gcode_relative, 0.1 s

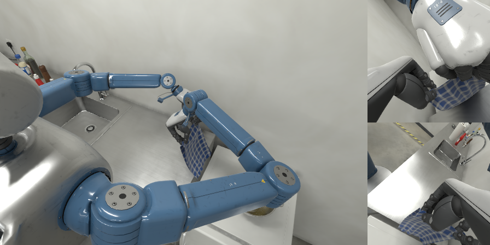R 600 -153 320, 0 -30 -95, 0 95 -30, 0, tips 22 47 175, 34 66 177, 11 67 177, -14 61 79, -31 60 72. L 749 -174 328, 0 -32 -95, 0 95 -32, 0, tips 25 -47 175, 34 -65 176, 4 -63 175, -14 -61 80, -31 -60 72. Camera -10 -437 1149, 63 29 -72, 45 -89 3

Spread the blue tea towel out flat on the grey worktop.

T1 G91 G1 X0.2 Y17.0 Z-7.6 A-0.3 B0.1 C0.0 S0.0
T2 G91 G1 X-0.1 Y15.9 Z-7.1 A-0.7 B0.4 C0.1 S0.0
